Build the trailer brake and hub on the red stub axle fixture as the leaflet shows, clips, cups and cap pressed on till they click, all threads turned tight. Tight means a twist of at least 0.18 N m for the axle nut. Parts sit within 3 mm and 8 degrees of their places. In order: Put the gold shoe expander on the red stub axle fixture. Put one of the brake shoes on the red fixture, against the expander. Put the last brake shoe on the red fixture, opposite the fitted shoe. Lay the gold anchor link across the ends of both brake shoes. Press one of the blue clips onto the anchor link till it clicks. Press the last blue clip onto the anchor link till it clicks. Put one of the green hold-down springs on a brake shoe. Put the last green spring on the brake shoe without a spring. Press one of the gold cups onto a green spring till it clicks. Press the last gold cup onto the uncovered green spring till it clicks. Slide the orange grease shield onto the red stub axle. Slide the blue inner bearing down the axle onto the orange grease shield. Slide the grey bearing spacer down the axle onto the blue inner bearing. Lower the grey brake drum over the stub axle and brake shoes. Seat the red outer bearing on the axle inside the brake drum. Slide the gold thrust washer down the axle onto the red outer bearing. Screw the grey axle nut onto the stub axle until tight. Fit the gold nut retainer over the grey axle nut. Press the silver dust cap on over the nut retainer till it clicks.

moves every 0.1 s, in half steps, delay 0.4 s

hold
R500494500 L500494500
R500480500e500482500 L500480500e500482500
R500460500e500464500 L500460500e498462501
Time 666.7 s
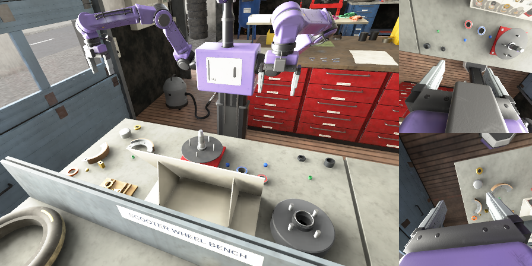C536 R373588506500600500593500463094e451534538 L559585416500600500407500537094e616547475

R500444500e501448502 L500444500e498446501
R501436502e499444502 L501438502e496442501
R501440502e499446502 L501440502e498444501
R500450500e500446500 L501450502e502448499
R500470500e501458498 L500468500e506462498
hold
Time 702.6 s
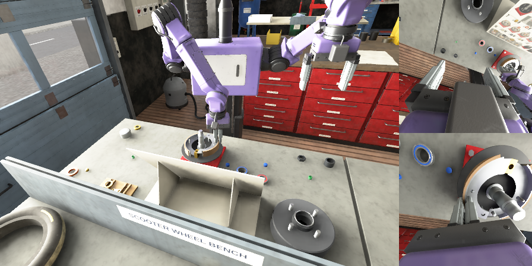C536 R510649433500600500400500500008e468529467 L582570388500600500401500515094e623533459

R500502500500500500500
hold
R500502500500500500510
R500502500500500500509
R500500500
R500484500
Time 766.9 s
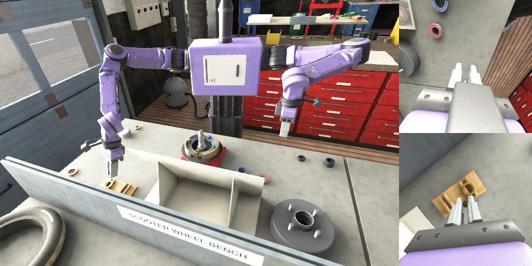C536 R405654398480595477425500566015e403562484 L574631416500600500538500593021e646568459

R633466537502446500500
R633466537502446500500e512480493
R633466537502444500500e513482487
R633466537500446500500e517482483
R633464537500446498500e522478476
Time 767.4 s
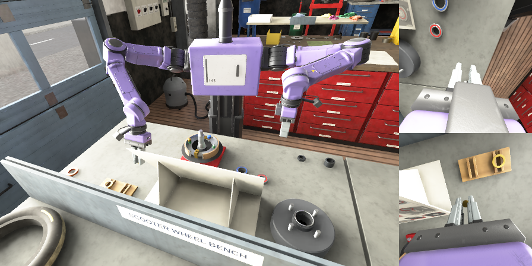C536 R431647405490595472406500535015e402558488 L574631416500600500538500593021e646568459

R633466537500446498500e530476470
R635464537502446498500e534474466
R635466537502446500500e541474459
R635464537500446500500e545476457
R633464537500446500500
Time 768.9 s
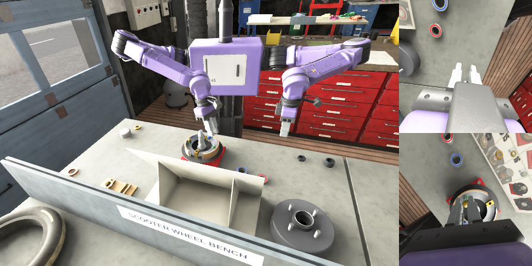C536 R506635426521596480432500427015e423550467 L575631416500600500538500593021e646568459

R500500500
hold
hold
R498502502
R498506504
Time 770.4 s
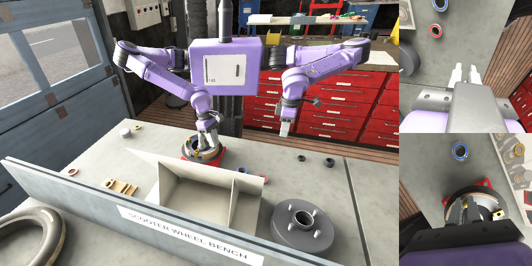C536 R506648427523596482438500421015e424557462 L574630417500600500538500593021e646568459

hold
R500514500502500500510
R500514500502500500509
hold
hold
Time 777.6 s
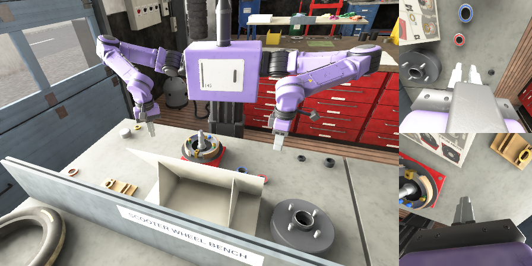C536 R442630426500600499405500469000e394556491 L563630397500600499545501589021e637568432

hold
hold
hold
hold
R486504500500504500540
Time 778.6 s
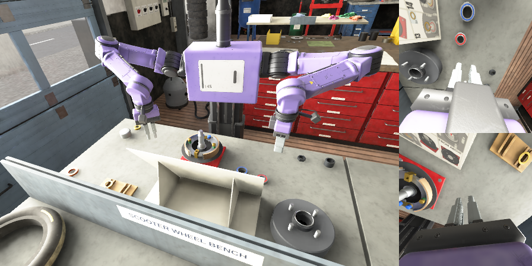C536 R440631424500600500405500470031e394556491 L563631395500600500544500590021e638568432

R370530494500544500500
R368530495500546502500
R370530492500546502500
R367530491500546502500
R367530491500546502500e496520503
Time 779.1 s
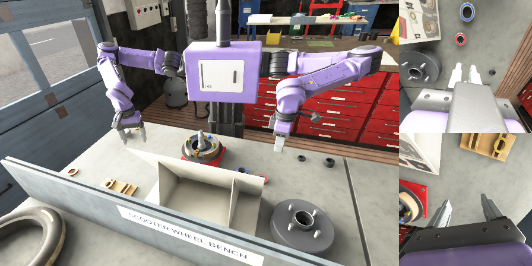C536 R420636423501600500400501495070e391564499 L563631395500600500544500590021e638568432

R367530491500546502500e499510492
R368530493500546502500
R368530493498546502500
R369528490498546502500
R369528490498546502500
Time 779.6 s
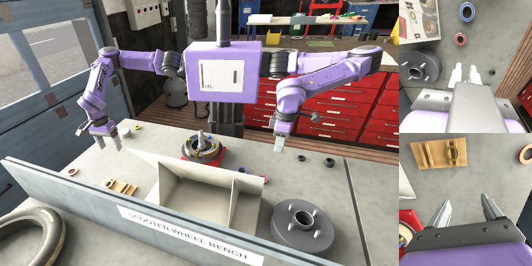C536 R390643421501600501405501531070e389571503 L563631395500600500544500590021e638568432

R367528491500546502500
R369530490498546502500
R375528489498544502500
R389528489498540502500
R422532491498528502500
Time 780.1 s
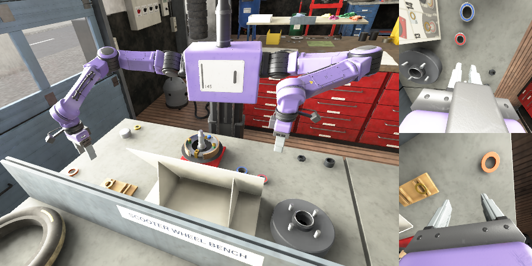C536 R362649420501600501420500560070e390569494 L563631395500600500544500590021e638568432

R456534492
R483528494
R495514497
hold
hold
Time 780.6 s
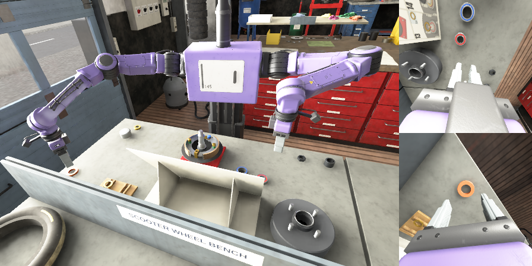C536 R342655419501600500438500578070e392572481 L563631395500600500544500590021e638568432

R500512500
R500528498
R500548498
R500560498
R502558498
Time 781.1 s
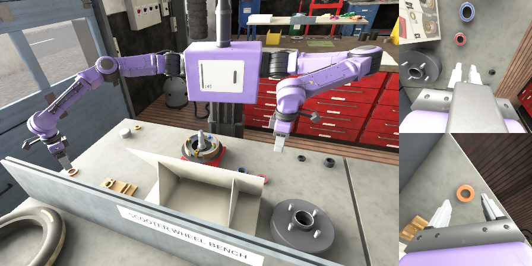C536 R341657418500600500438500579070e393575478 L563631395500600500544500590021e638568432

R502546498500500500500
R500526500
R500512502
hold
R500500500500500500460
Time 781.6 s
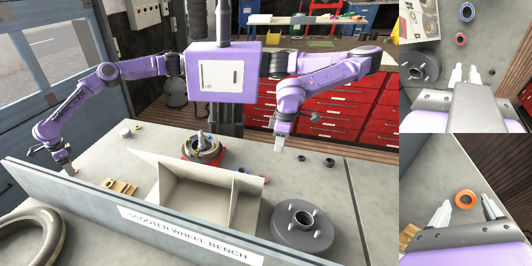C536 R341667418500600500438500579070e394580475 L563631395500600500544500590021e638568432

R500500500500500500460
R500500500500500500460
R500500500500500500490
R500500500500500500490
R500500500500500500490
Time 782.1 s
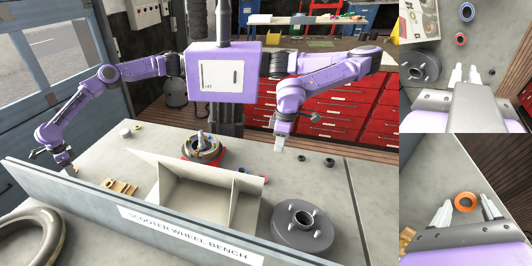C536 R341670418500600500438500579051e395582473 L563631395500600500544500590021e638568432

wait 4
R502484500
R510468501
R541456504500494500500
R578454509500490500500e476442574
R613456512500484500500
R629456512500482500500
R635458513500480498500
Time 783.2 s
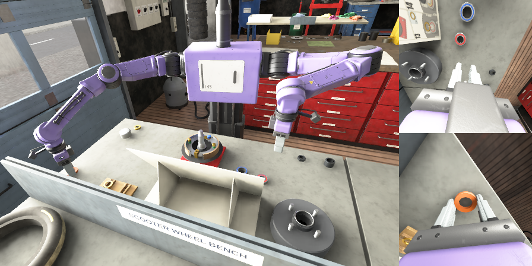C536 R342667417500600500438500579050e394578476 L563631395500600500544500590021e638568432

R635460513502480498500
R635462513502480498500
R635460513502482498500e495504551
R635460513502482498500
R633460515502482498500
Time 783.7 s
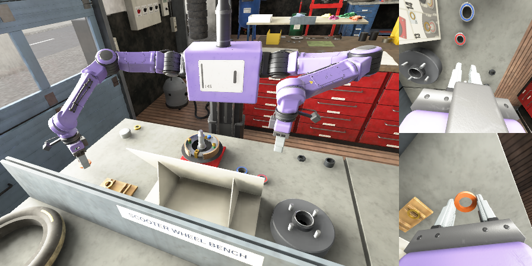C536 R362659420499600499430500572050e390570491 L563631395500600500544500590021e638568432

R633460515502480500500
R633460515500480500500
R633460515500480500500e504478497
R633460513502482498500e507466481
R633460513502482498500e512456468
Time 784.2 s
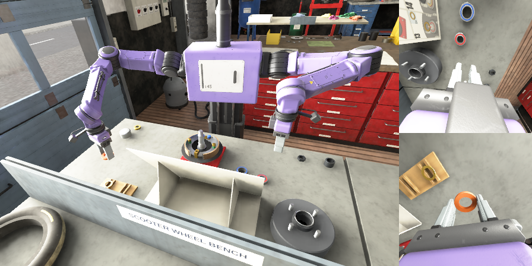C536 R390651422500600500421500562050e389570502 L563631395500600500544500590021e638568432

R633462515502482498500e517446461
R635462515502480498500e522440454
R635460513500480498500e529434447
R635460513502480498500e538430438
R635460513500482498500e545430433
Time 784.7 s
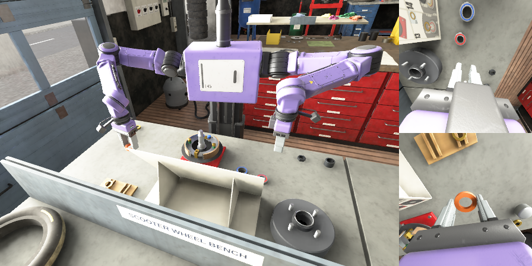C536 R420641425500600500413500549050e391562499 L563631395500600500544500590021e638568432

R635462515502482498500e553432430
R635460515500482498500e559436431
R635460515502480498500e567438430
R635460513502480498500e575442429
R637460513502480498500e581446430
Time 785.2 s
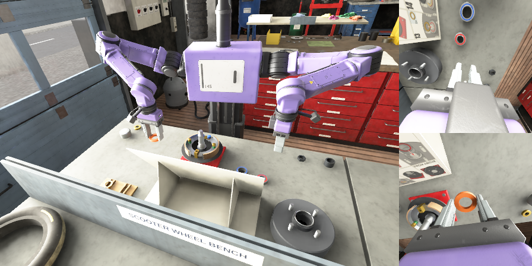C536 R445634428500600500407500537050e397550490 L563631395500600500544500590021e638568432

R635466513502482498500e583454434
R621488511500482498500e580470434
R598512510500482498500
R564534507500486498500
R531542504502490498500
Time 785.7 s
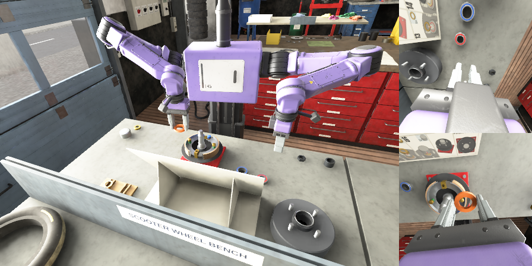C536 R473626430499600500403499524050e411537475 L563631395500600500544500590021e638568432

R510532501
R502518500
hold
hold
hold
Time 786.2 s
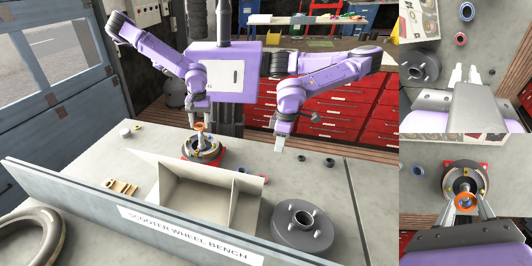C536 R491628432499600500401499513050e424533464 L563631395500600500544500590021e638568432

hold
R500502502
R501506504498500500500
R501512504
R500516502
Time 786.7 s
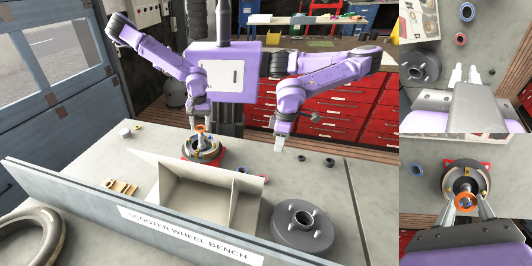C536 R492630432500600500401500512050e425534462 L563631395500600500544500590021e638568432

R500528500
R500542500
R500556500
R500562500
R500566500
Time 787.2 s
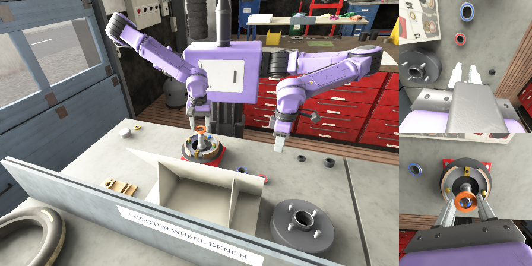C536 R492632433500600499401500512050e425534462 L563631395500600500544500590021e638568432

R500564500e513530464
R500560500e511530466
R500552500e510526472
R500540500e511518480
R500532500500500498500e508514485
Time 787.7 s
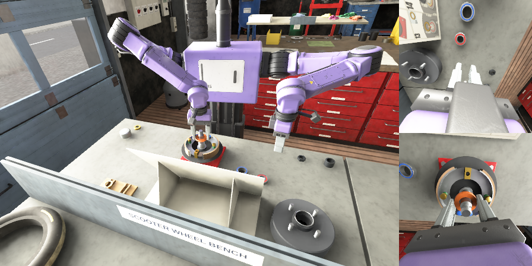C536 R492644433500600500401500512050e428537456 L563631395500600500544500590021e638568432

hold
R500508500
hold
hold
R500502500500500500510 L517500504
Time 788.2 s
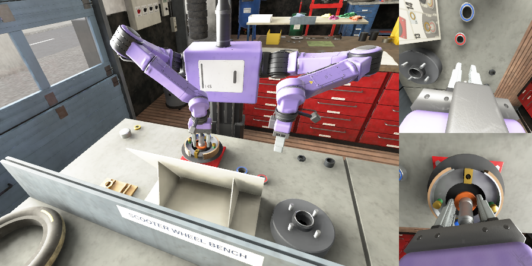C536 R492654433500600500401500512050e431543450 L563631395500600500544500590021e638568432

R500498500 L537500507
R500486500 L575500514
R502466500 L606500519
R502432500 L629500524
R502402502 L637500527
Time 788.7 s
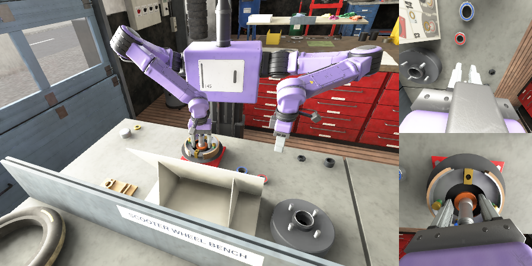C536 R492654433501600500401501512060e431543449 L564631395500600500544500590021e638568433

R500378502500498500500e465458566 L639500527
R504374499500494500500e468464561 L633500526
R526402482502484502500 L608500521
R553442462502476502508 L579500515
R583488442502472502500 L546502508
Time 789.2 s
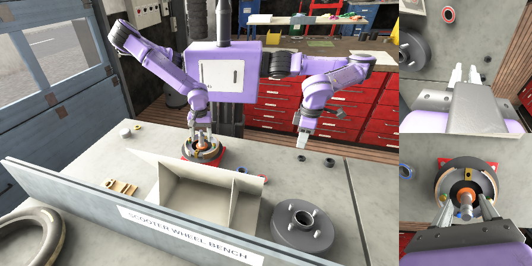C536 R492642433501600499401501512060e429539454 L587631399499600500544500590021e650581452

R599516429500472500500
R606532424500472500500
R608536424500472498500
R609536426500472498500
R607540426500472498500e596568438
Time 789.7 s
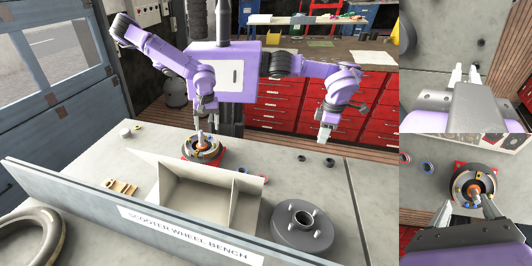C536 R503628425500600500400500497068e434535454 L606631403500600500544500590021e652594470

R601552431498470498500e591576445
R590568439498468498500
R561592457498470498500
R531606475498474498500
R509598491498482498500
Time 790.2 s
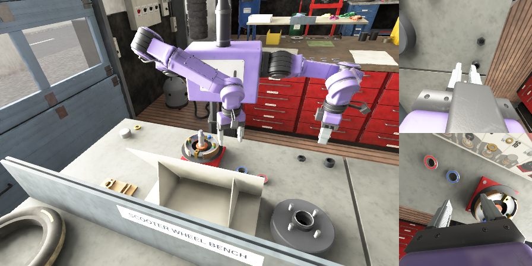C536 R523635411500600501402500479068e451544442 L606631403500600500544500590021e652594470

R500572498 L498498500
R498542500
hold
hold
hold
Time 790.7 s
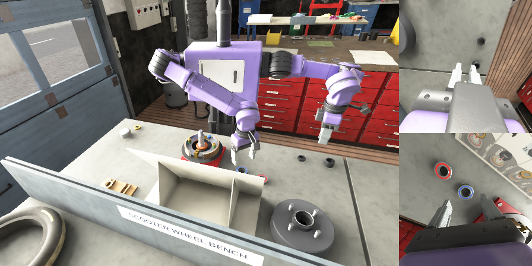C536 R533655404500600501408500461068e464562434 L606631403500600500544500590021e652594470

hold
R500514500
R500530502
R501548504e507532493
R500556502
R498556502
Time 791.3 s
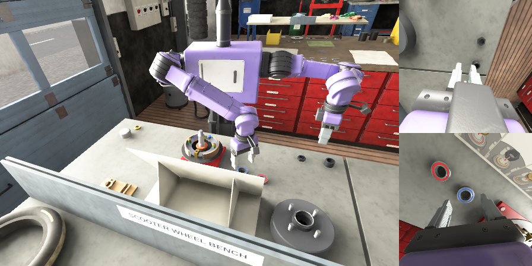C536 R533657404500600500408500460068e465563433 L606631403500600500544500590021e652594470

R498546500
R498528500
R500512500
hold
R500500502500500500460
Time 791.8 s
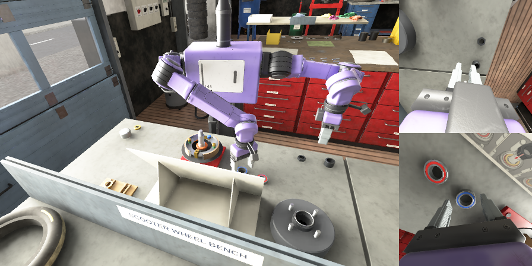C536 R533666404500600500408500460068e466569432 L606631403500600500544500590021e652594470

R500500500500500500460
R500500500500500500460
R500500500500500500490
R500500500500500500490
R500500500500500500490
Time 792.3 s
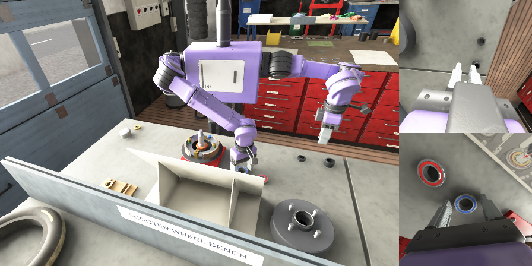C536 R533669404500600500408500460068e467571432 L606631403500600500544500590021e652594470

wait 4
R498484500
R495464505
R476436518
R452416533
R430406548e419418524
R417402556e406418534
R412404561
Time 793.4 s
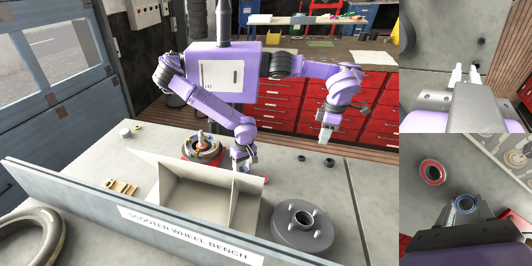C536 R532665405500600500408500460049e465567432 L606631403500600500544500590021e652594470

R410406561
R410406563502502502500
R410406563
R410406563
R410412561e399458587
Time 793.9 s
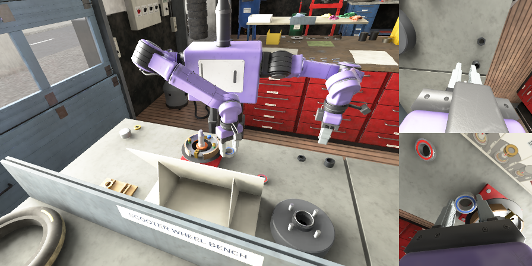C536 R518647415501600499408501461049e451553437 L606631403500600500544500590021e652594470

R417436556e410476579
R428466549
R452502533
R476526518
R493528505
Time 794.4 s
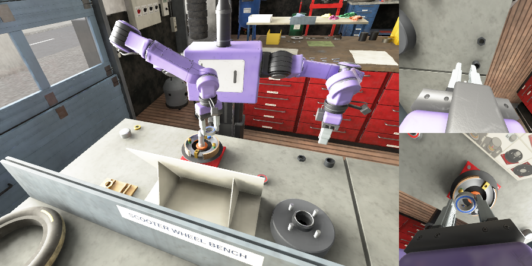C536 R500628427501600499408500461049e430539453 L606631403500600500544500590021e652594470

R500518500
hold
hold
hold
hold
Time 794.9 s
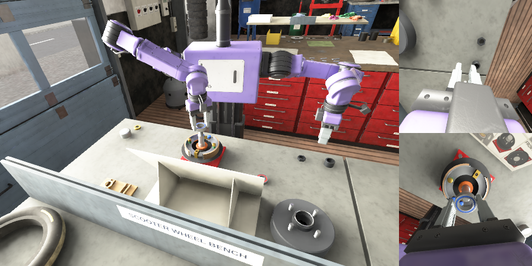C536 R492629433500600500408500461049e421539460 L606631403500600500544500590021e652594470

R500502500
R498506502
R498512502
R498516502
R498526500
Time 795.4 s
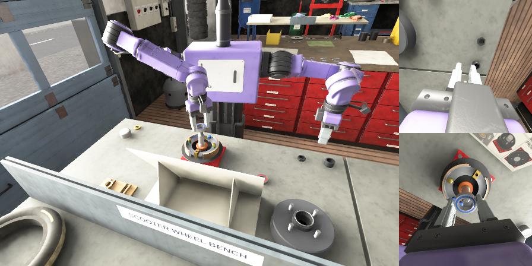C536 R492630433500600500408500461049e421539460 L606631403500600500544500590021e652594470

R500538500
R500552500
R500558500498500498500
R500560500e506530473
R498558500
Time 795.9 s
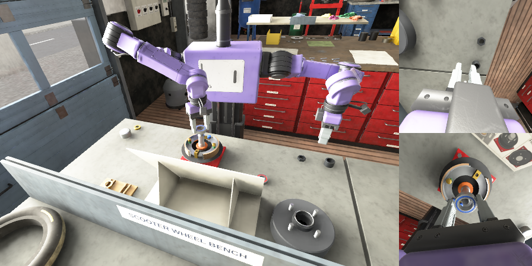C536 R492633433500600500408500461049e421540459 L606631403500600500544500590021e652594470

R498552502500500500500
R500544500
R500534500
R500526500
R500516500
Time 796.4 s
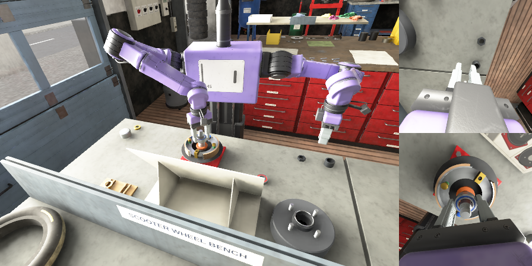C536 R492646433501600500408500461049e423546453 L606631403500600500544500590021e652594470

R500508502
hold
hold
R500502502500500500510 L506506501500492498534
R500500500 L515516504499482496500
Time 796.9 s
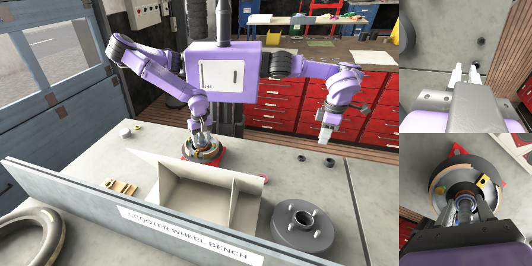C536 R492651433500600500408500461049e424549450 L606631403500600500544500590021e652594470

R500486500 L527532508497464494500
R500464500 L540544510497448492500
R500430502 L549554515497434490500
R500400502e476460548 L555558516498428488500
R498378500500504500500 L555562518500428486500
R492374499500508500500 L555562518500428486500
